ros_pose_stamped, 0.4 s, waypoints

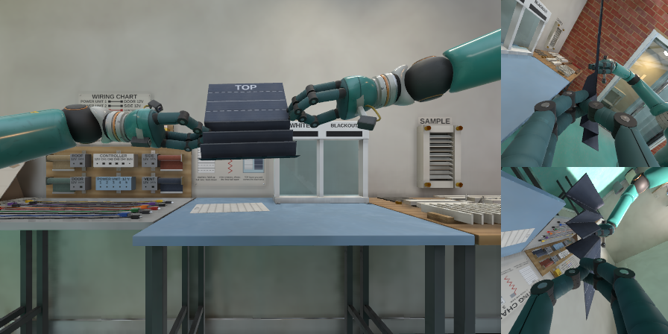R 586 -93 1094, 27 95 -18, -80 32 50, 0, tips 0 -2 142, 12 1 144, -12 1 145. L 583 94 1053, 11 -99 -5, -84 -12 52, 0, tips 0 1 143, 12 -2 145, -12 -1 144. Base. Head 0 0. Camera 185 0 982, 100 0 0, 0 -100 0
right_pose: {position: {x: 0.5864, y: -0.0934, z: 1.0945}, orientation: {x: -0.284, y: 0.713, z: 0.509, w: 0.389}}
right_gripper: {position: 0.0000}
right_thumb: {thumb_x: 0.0000, thumb_y: -0.0020, thumb_z: 0.1420}
right_index: {index_x: 0.0115, index_y: 0.0013, index_z: 0.1437}
right_middle: {middle_x: -0.0115, middle_y: 0.0012, middle_z: 0.1449}
left_pose: {position: {x: 0.5833, y: 0.0939, z: 1.0530}, orientation: {x: 0.651, y: -0.317, z: 0.371, w: 0.582}}
left_gripper: {position: 0.0000}
left_thumb: {thumb_x: 0.0000, thumb_y: 0.0011, thumb_z: 0.1426}
left_index: {index_x: 0.0115, index_y: -0.0023, index_z: 0.1449}
left_middle: {middle_x: -0.0115, middle_y: -0.0011, middle_z: 0.1444}
base: {forward: 0.0000, left: 0.0000, turn_left: 0.000}
head: {pan: -0.001, tilt: 0.001}

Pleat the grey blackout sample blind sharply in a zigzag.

right_pose: {position: {x: 0.5990, y: -0.0897, z: 1.0716}, orientation: {x: -0.053, y: 0.805, z: 0.585, w: 0.078}}
right_thumb: {thumb_x: 0.0000, thumb_y: 0.0231, thumb_z: 0.1240}
right_index: {index_x: 0.0115, index_y: -0.0172, index_z: 0.1316}
right_middle: {middle_x: -0.0115, middle_y: -0.0212, middle_z: 0.1310}
left_pose: {position: {x: 0.5873, y: 0.0923, z: 1.0450}, orientation: {x: 0.659, y: -0.314, z: 0.359, w: 0.581}}
left_thumb: {thumb_x: 0.0000, thumb_y: -0.0239, thumb_z: 0.1255}
left_index: {index_x: 0.0115, index_y: 0.0225, index_z: 0.1291}
left_middle: {middle_x: -0.0115, middle_y: 0.0179, middle_z: 0.1325}
base: {forward: 0.0001, left: 0.0000, turn_left: 0.000}
